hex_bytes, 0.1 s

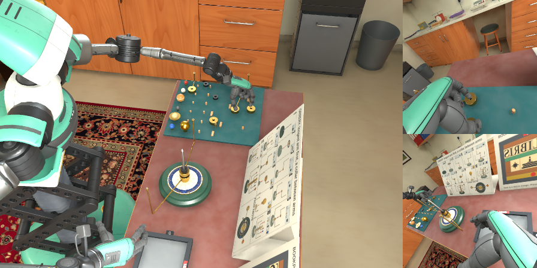R -233 946 519, -15 48 87, 96 27 1, 96, tips 15 -12 123, 21 106 124, 4 106 125, -13 107 122, -28 104 102. L 141 1070 1107, 9 97 -24, -95 1 -32, 30, tips 15 -16 125, 15 -78 126, 6 -44 74, -10 -40 66, -21 -39 60. Base. Camera 1869, -2 74 67, 100 2 0

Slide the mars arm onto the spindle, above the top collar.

8008008008008008000008008008008008008008008008008008008008008008007F47C58118047FF7F2B23800800800800800800800800800800800800800800800800800800
